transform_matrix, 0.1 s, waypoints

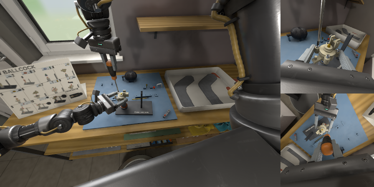R 516 4 1154, 0 -1 -100, 57 82 -1, 28. L 488 -10 966, 46 -86 -22, -88 -47 0, 72. Base. Head -16 50. Camera 124 -21 1399, 62 -18 -76, -28 -96 0
right matrix: -0.825 0.565 -0.004 0.516 0.565 0.825 -0.009 0.004 -0.001 -0.010 -1.000 1.154; gripper: 0.028
left matrix: 0.106 -0.881 0.461 0.488 -0.193 -0.473 -0.860 -0.010 0.975 0.002 -0.220 0.966; gripper: 0.072
base: 0.000 0.000 0.000
head: -0.280 0.865

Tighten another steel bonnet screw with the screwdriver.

right matrix: -0.783 0.622 -0.005 0.516 0.622 0.783 -0.009 0.005 -0.002 -0.010 -1.000 1.149; gripper: 0.000
left matrix: 0.113 -0.881 0.460 0.489 -0.202 -0.473 -0.857 -0.009 0.973 0.004 -0.232 0.964; gripper: 0.062
head: -0.270 0.865
